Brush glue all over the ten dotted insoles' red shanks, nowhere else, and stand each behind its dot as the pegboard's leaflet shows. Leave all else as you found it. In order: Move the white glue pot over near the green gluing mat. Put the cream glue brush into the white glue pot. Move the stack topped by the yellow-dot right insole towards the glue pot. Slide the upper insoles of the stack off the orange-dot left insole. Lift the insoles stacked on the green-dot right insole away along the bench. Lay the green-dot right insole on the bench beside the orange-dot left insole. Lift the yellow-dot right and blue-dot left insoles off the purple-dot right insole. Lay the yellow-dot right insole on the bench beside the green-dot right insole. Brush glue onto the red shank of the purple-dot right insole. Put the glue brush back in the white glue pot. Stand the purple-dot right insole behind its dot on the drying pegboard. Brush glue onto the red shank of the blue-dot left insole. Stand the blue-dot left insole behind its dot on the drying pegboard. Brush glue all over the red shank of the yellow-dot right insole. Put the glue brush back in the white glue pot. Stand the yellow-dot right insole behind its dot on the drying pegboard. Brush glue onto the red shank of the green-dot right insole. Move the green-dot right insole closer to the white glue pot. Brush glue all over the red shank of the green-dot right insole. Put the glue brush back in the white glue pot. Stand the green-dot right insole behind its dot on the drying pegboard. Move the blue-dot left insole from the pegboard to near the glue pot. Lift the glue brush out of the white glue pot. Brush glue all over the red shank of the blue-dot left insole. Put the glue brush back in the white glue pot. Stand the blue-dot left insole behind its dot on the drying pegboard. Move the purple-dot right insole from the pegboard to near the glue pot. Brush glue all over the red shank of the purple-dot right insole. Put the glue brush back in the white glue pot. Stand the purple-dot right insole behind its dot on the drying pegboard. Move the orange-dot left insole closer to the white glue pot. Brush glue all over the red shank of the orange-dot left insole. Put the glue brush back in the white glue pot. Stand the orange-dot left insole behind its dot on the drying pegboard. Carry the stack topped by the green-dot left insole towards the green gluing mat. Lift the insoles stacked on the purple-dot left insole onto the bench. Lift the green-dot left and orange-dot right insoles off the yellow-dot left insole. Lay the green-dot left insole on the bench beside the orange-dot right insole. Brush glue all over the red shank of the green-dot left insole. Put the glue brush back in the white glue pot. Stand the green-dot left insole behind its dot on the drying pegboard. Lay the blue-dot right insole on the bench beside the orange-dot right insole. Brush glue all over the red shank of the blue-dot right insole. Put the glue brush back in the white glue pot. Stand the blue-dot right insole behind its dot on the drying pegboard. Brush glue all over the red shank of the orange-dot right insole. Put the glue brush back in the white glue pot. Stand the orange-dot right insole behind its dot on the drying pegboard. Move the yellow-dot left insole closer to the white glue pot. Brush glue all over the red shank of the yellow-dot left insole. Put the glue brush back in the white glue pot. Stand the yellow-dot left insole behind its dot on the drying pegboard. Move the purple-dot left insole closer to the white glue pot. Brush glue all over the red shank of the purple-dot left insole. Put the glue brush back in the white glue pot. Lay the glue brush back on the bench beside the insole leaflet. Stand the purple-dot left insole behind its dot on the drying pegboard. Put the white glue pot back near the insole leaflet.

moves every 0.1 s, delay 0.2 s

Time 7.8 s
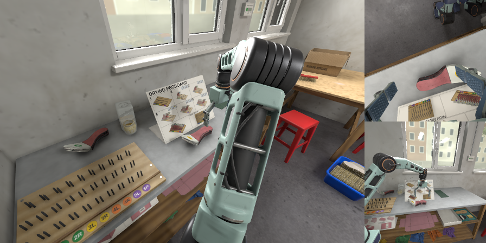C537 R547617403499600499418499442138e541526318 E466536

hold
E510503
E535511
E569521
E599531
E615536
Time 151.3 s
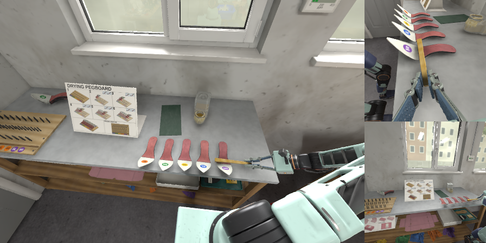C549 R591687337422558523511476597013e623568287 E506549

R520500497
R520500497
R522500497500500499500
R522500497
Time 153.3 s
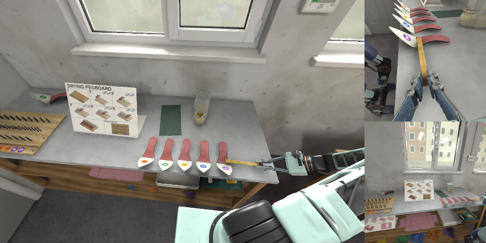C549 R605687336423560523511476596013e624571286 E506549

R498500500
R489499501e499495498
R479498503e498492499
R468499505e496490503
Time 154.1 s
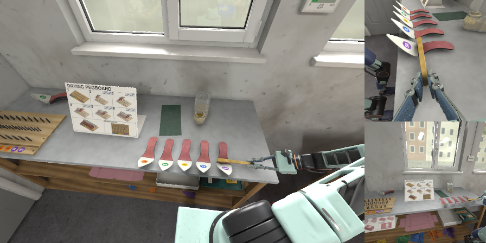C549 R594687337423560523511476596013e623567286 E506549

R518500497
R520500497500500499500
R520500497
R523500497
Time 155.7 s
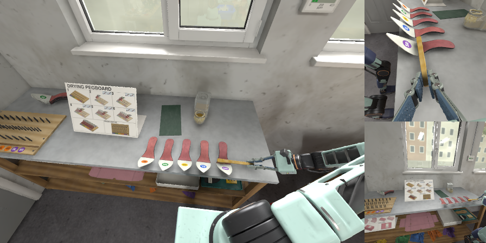C549 R595687337425562523510477597013e623566287 E506549

R522500497
R504499500
R481498503e498492498
R464498506
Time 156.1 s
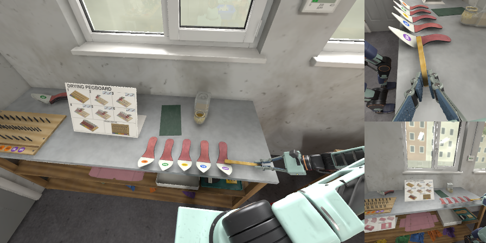C549 R605687335425562523510476597013e624569286 E506549

R461500505
R477501503500500500500
R498502500500501499500
R512501498
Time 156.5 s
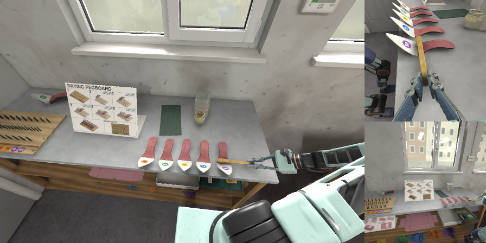C549 R594687337425562523510476597013e622565287 E506549

R519500497
R520500497
R519500497
R522500497500500499500
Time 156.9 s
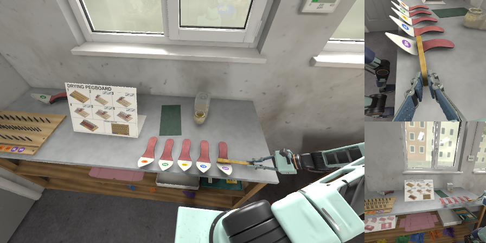C549 R595687337426563524511476597013e623565286 E506549

R522500497
R503499500
R481498503
R465498505
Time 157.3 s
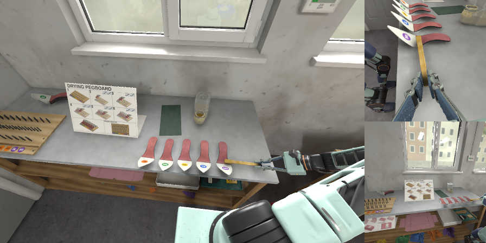C549 R605687335427564524510476597013e624568285 E506549

R461500505
R477501503
R497502500500500500500
R513501498
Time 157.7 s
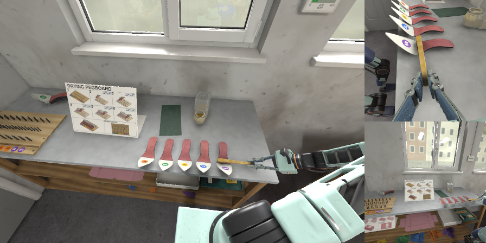C549 R592687337427564524510476597013e622563287 E506549

R519500497
R520500497500500499500
R519500498
R522500497
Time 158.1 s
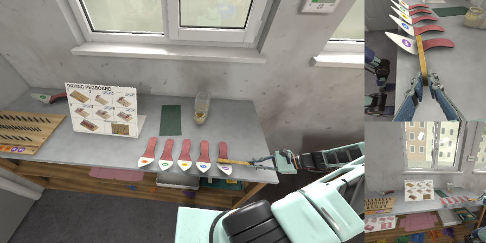C549 R595687336427564524511476597013e622564286 E506549

R522500497
R503499500
R481497503
R465498505
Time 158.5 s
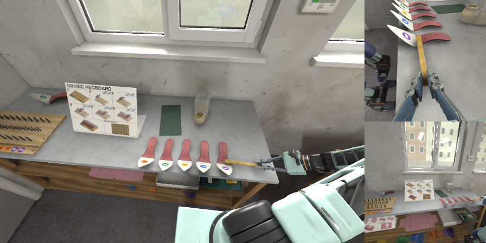C549 R605687335427565524510476597013e623567285 E506549

R462500505
R477502503500500500500
R497502501
R512501498500500500500
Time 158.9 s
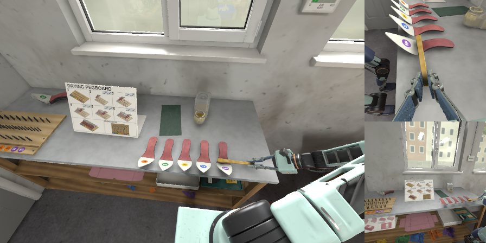C549 R592687337428565524510476597013e621562287 E506549

R518500497e503504496
R520500497e504505494
R520500497500500499500
R521500498
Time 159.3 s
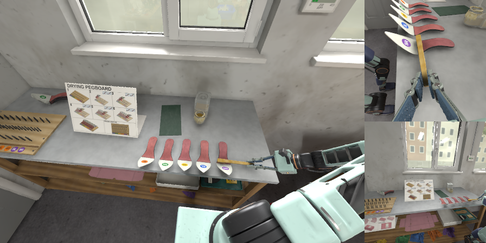C549 R595687336428565524510476597013e622563286 E506549

R520500498
R513500498
hold
hold
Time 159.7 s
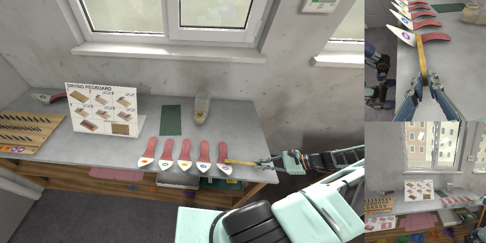C549 R603687336429566524510476597013e623566285 E506549

hold
R490499503499500500500
R481497506497500500500
R480495513493500501500
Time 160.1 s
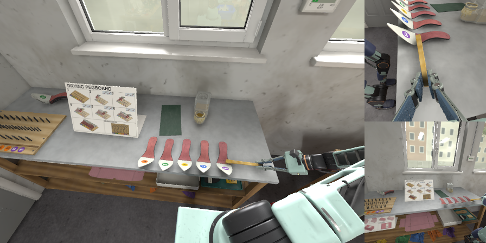C549 R605687335429566524510476597013e623566285 E506549

R486493521490500502500
R496492531488500502500
R503492537487500501500
R505497536486500501500
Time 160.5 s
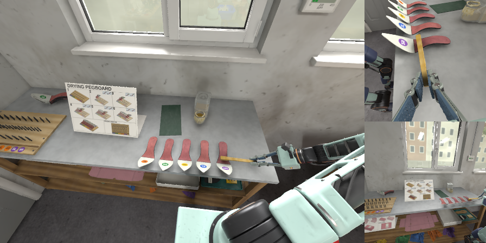C549 R598685341428567518511486598013e619563292 E506549

R504501532486500501500
R503503526487501501500
R503504522488501501500
R503504518491500500500
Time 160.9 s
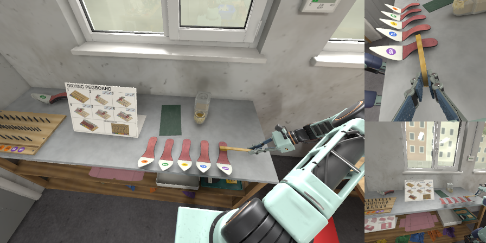C549 R599683356427568502510507599013e612571308 E506549

R502504517495500500500
R502504517
R502504516500500499500
R502504515502500499500
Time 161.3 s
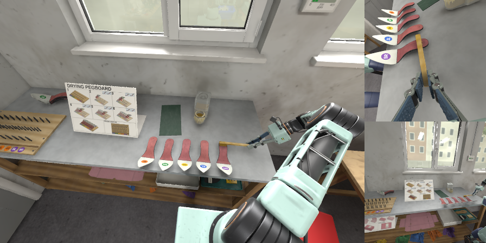C549 R600684364426567493510521597013e607583316 E506549

R502503512504500499500
R500497499509500499500
R498490484513501498500
R497488467514501498500
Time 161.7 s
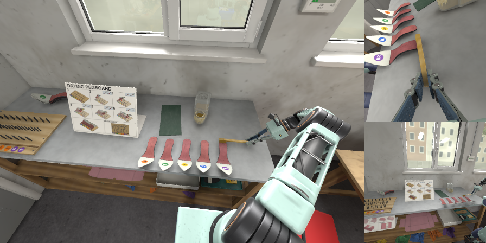C549 R601686371427568494510519598013e606589318 E506549

R495492456514500498500
R494498460514499499500
R495503467515499498500
R496505476513499498500e515490467
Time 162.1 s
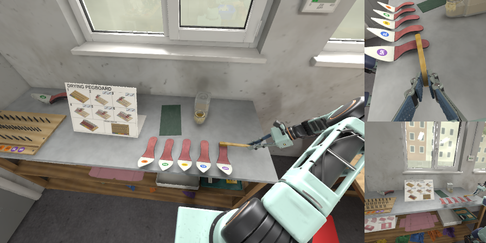C549 R600683359429570509511498599013e612568306 E506549

R497505480511500499500
R498504482510500499500
R497505483508500498500
R498505484504500499500
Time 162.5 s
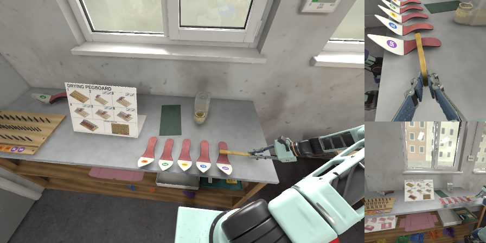C549 R598684347431568523511478597013e619562292 E506549

R499505485
R499503487495500500500
R499501490491500500500
R500495503489500501500
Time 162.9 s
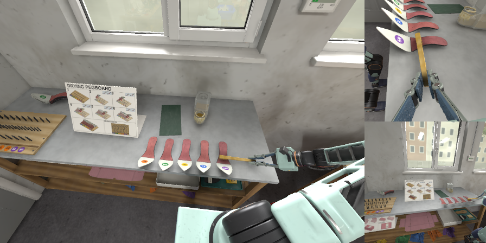C549 R597686340432567529510470595013e622562284 E506549

R502490517488500502500
R503490529487499502500
R504493537486500501500
R505497536486500501500
